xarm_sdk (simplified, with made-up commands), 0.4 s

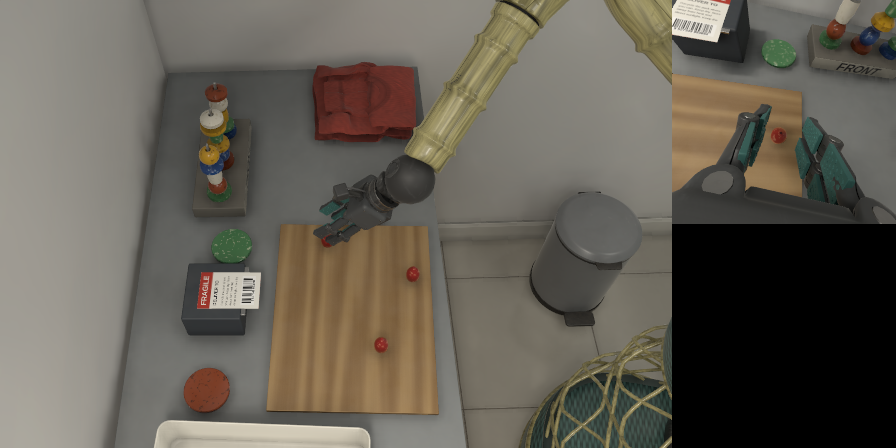R 838 -138 87, 61 -1 -79, -2 -100 0, 44. Base. Camera 688 595 1234, 10 -54 -84, -98 -18 -1
arm.set_servo_cartesian([838.1, -137.6, 86.6, -179.8, -37.8, -1.5])
arm.set_gripper_position(334)
base.move(0.0, 0.0, 0.0)

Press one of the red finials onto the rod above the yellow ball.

arm.set_servo_cartesian([853.9, -138.0, 43.5, -179.8, -37.8, -1.4])
